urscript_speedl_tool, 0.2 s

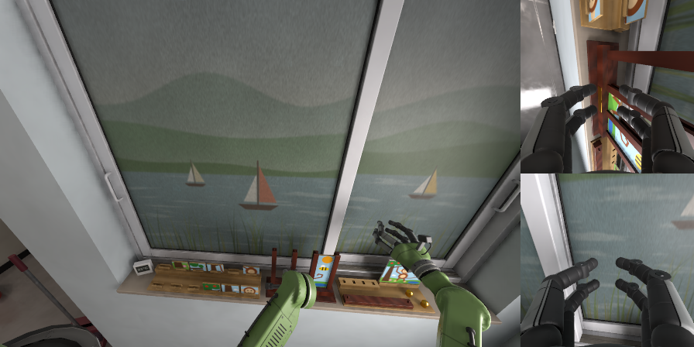R 451 460 472, -5 0 100, 100 0 5, 25, tips 19 -21 146, 18 20 146, -18 20 146, -18 -20 147. L 112 700 407, 5 85 52, 7 -52 85, 32, tips 18 24 147, 18 -23 147, -18 -23 147, -18 23 146. Base. Camera 1722, 0 45 89, 100 0 0

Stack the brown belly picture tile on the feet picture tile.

speedl(in_tool([0.000, -0.002, 0.002, 0.00, 0.00, 0.00]), a=5) # right
rq_move(205) # right
set_thumb([0.000, 0.000, 0.000]) # right
set_index([0.000, 0.000, 0.000]) # right
set_middle([0.000, 0.000, 0.000]) # right
set_ring([0.000, 0.000, 0.000]) # right
speedl(in_tool([0.228, 0.008, -0.002, 0.06, -0.01, 0.00]), a=5) # left
rq_move(192) # left
set_thumb([0.000, 0.000, 0.000]) # left
set_index([0.000, 0.000, 0.000]) # left
set_middle([0.000, 0.000, 0.000]) # left
set_ring([0.000, 0.000, 0.000]) # left
set_base([0.000, 0.000, 0.00])
